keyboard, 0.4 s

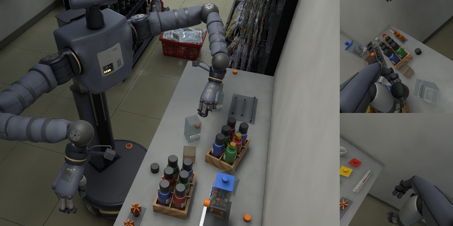R -264 835 464, 0 100 0, -36 0 -93, 38, tips 15 20 125, 23 74 125, 6 74 125, -10 40 66, -22 39 60. L 168 913 950, -1 100 1, 39 0 92, 31, tips 14 -23 124, 24 -69 125, 7 -69 125, -10 -41 57, -22 -41 51. Base. Camera 1927, 1 70 71, 100 -2 0

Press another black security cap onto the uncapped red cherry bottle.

R> x1 L> d90 s57 q20 x15 ring 0 -2 -2
